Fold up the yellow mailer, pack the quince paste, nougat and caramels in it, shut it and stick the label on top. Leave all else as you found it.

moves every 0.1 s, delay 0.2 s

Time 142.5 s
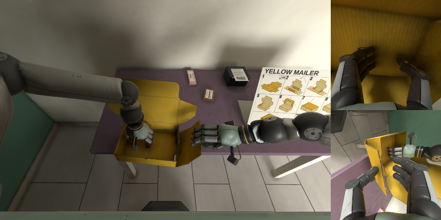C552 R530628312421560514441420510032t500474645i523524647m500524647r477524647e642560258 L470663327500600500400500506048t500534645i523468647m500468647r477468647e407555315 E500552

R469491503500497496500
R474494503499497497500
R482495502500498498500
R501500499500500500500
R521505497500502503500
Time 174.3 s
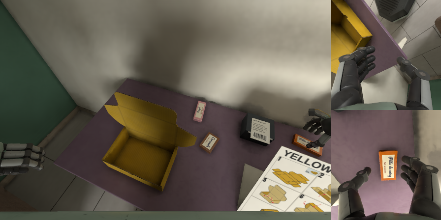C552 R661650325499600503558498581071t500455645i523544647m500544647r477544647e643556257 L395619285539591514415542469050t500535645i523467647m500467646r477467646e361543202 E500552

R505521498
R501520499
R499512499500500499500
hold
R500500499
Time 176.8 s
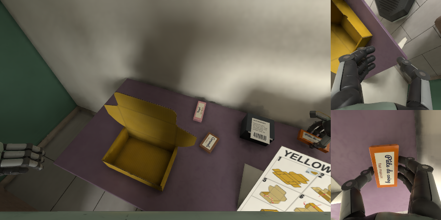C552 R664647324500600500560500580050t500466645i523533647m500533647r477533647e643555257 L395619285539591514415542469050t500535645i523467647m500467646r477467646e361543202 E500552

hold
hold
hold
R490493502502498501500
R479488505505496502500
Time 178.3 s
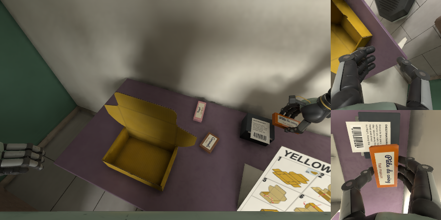C552 R622631335487598517530487595050t500466645i523533647m500533647r477533647e644553254 L395619285539591514415542469050t500535645i523467647m500467646r477467646e361543202 E500552

R451497505502483500500e494497521
R454501498501482499500
R458503492500482498500
R462505486499482498500
R466507482498482497500
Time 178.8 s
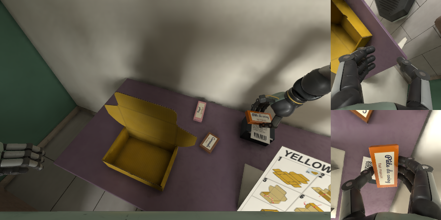C552 R595630338483597515498484599050t500466645i523533647m500533647r477533647e640551265 L395619285539591514415542469050t500535645i523467647m500467646r477467646e361543201 E500552

R469509480498482496500
R470510478498482496500
R470510477497482496500e490495521
R471510476497482496500e487492523
R472509476498482496500e486489523
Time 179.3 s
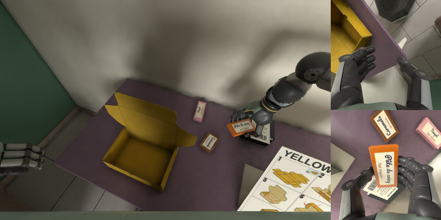C552 R577635328487599506464489593050t500466645i523533647m500533647r477533647e636551275 L395619285539591514415542469050t500535645i523467647m500467646r477467646e361543201 E500552

R471510473497482496500e482491527
R472509472497482496500e478490529
R473509468497483496500e475489530
R474508465497483495500e473493531
R474508462496483495500e468497533
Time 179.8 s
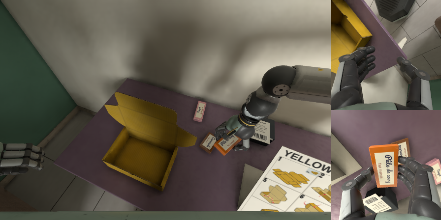C552 R561641314495600498434498575050t500466645i523533647m500533647r477533647e626545289 L395619285539591514415542469050t500535645i523467647m500467646r477467646e361542201 E500552

R476508462496485495500e464494533
R477506460496485495500e458493534
R477504461497486496500e454497532
R472499468498488498500e450497529
R467494476500490500500e447487525
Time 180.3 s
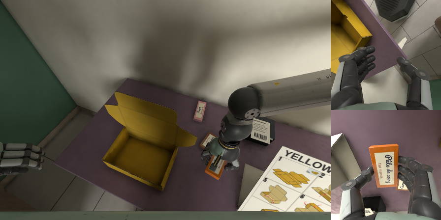C552 R547646293507599491415510551050t500466645i523533647m500533647r477533647e605543308 L396619285539591514415542469050t500535645i523467647m500467646r477467646e361543201 E500552

R465488487502493502500e452482517
R466483497503496503500e465483509
R466480502504498505500e473485504
R466480504504499505500e476486503
R463483506503499505500e472488502
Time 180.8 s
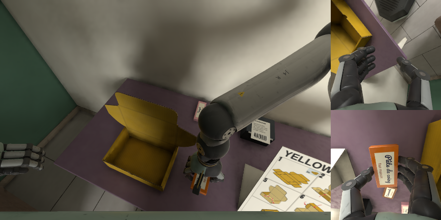C552 R531642285507600494409509540050t500466645i523533647m500533647r477533647e585536316 L396619285540591514415542469050t500535645i523467647m500467646r477467646e362543201 E500552

R459488510503499504500
R456493514
R453498517
R451500518
R452500518e460501500
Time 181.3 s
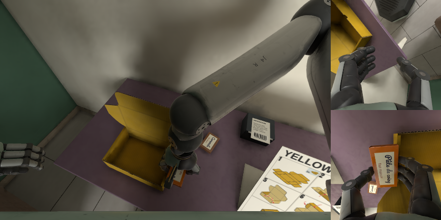C552 R509634290500600500408500538050t500466645i523533647m500533647r477533647e568531318 L396619285540591514415542469050t500535645i523467647m500467646r477467646e361543202 E500552

R453500518e459500497
R454501517
R463506514
R475510510
R489507504
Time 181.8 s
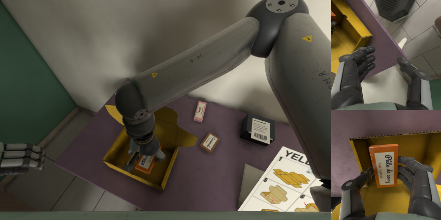C552 R480635301501600499408501538050t500466645i523533647m500533647r477533647e543534318 L396619285540591514415542469050t500535645i523467647m500467646r477467646e362543201 E500552

hold
hold
R501499499
R501501500
R501509500
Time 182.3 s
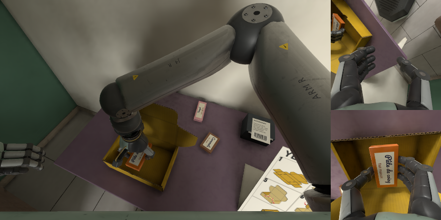C552 R475638303500600500408500538050t500466645i523533647m500533647r477533647e540535317 L396619285540591514415542469050t500535645i523467647m500467646r477467646e362543201 E500552

R501519499
R501529499
R502534499e490521500
R501533499e492519500
R501528499
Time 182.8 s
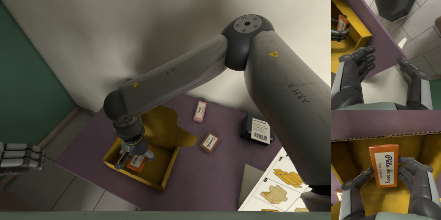C552 R475648304500600500408500538050t500466645i523533647m500533647r477533647e538543318 L396619285540591514415542469050t500535645i523467647m500467646r477467646e362543201 E500552

R501519499
R501512499
R501506499
hold
hold
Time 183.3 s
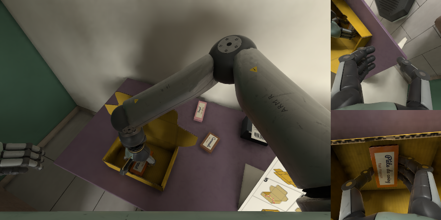C552 R475660304500600500408500538050t500466645i523533647m500533647r477533647e536549318 L396618285540591514415542469050t500535645i523467647m500467646r477467646e362543201 E500552

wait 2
Rt500508499i500496499m500496499r500495499
Rt500501500i500499500m500499500r500499500
Rt500499500i500501500m500501500r500501500
Ri500501500m500501500r500501500
Rt500500499i500501500m500501500r500502500
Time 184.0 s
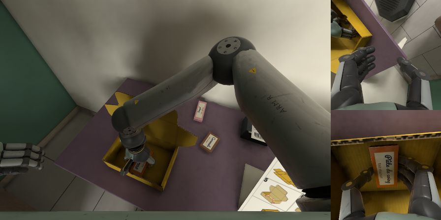C552 R475660304500600500408500538052t500464645i523534647m500534647r477533647e536549318 L396618285540591514415542469050t500535645i523467647m500467646r477467646e362543201 E500552

Rt500499500i500502500m500502500
Rt500496500i500505500m500505500r500506500
Rt500491500i500508500m500508500r500509500
Rt500492500r500507500
Rt500495500i500504500
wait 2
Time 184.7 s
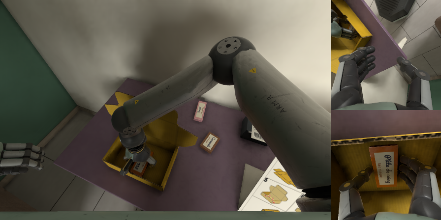C552 R475660304500600500408500538068t500456645i523542647m500541647r477542647e536549318 L396618285540591514415542469050t500535645i523467647m500467646r477467646e362543201 E500552

R501494499
R501484499
R501474499
R502466499
R505462498e508473499
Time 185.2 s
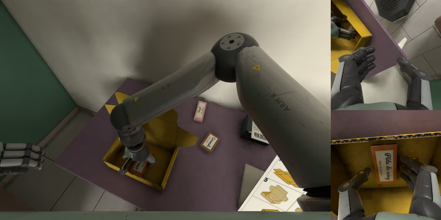C552 R475654303500600500408500538069t500456645i523542647m500542647r477542647e537546318 L396618285540591514415542469050t500535645i523467647m500467646r477467646e362543201 E500552

R510463496
R513468495
R514476495
R511485496
R505493498
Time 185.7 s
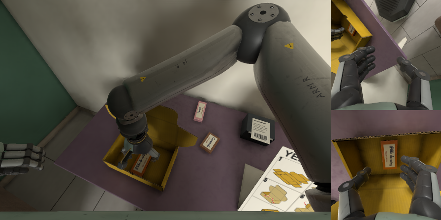C552 R480636302500600500408500538069t500456645i523542647m500542647r477542647e545534318 L396619285540591514415542469050t500535645i523467647m500467646r477467646e362543201 E500552

hold
hold
hold
hold
hold
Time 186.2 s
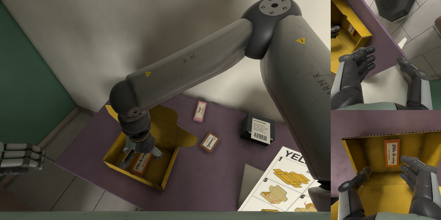C552 R481635302500600500408500538069t500456645i523542647m500542647r477542647e546533318 L396619285540591514415542469050t500535645i523467647m500467646r477467646e362543201 E500552

R502500498
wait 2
R502499499
hold
R503499498t500502500i500498500m500498500r500498500
R513499494i500499500m500499500r500499500
